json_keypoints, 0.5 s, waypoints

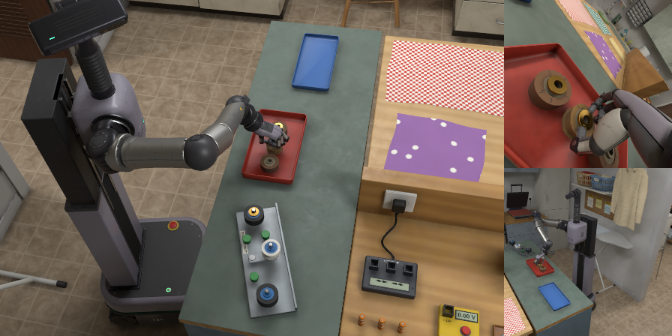R 516 9 928, 2 -1 -100, 98 -20 2, 16, tips 14 19 90, 14 59 92, 5 37 62, -8 34 55. Base. Camera 528 -1162 2381, -5 60 -80, 100 -1 -7
{"arm": {"points": [513.5, 9.6, 1048.4, 498.4, 12.3, 928.0, 533.5, 5.1, 928.8], "thumb": [14.0, 19.3, 90.2], "index": [14.5, 59.1, 91.7], "middle": [5.3, 36.5, 62.2], "ring": [-8.4, 33.7, 55.1]}, "base": [0.0, 0.0, 0.000]}

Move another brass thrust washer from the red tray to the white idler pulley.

{"arm": {"points": [513.6, 9.6, 1048.2, 506.3, 10.7, 928.0, 525.8, 6.7, 928.5], "thumb": [14.0, 25.2, 88.3], "index": [15.0, 51.5, 88.8], "middle": [5.3, 36.5, 59.7], "ring": [-8.4, 33.7, 53.1]}, "base": [0.0, -0.1, 0.000]}
